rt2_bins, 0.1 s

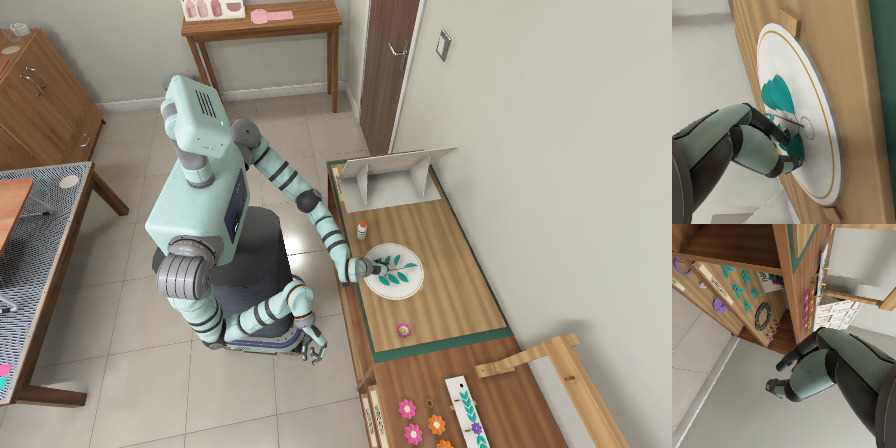R 334 -347 62, -27 -72 -64, 95 -30 -7, 7, tips 13 26 104, 13 53 105, 5 37 62. L 552 12 24, 14 75 -65, -97 24 6, 6, tips 13 -26 104, 13 -53 105, 5 -36 62. Base. Camera 410 -517 1065, -3 55 -83, 100 7 1

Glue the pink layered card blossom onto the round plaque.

0 136 131 128 132 122 129 228 128 126 128 128 130 128 128 128 128 128 126 133 128 128 128 237 128 128 128 128 128 128 128 128 128 128 128 128
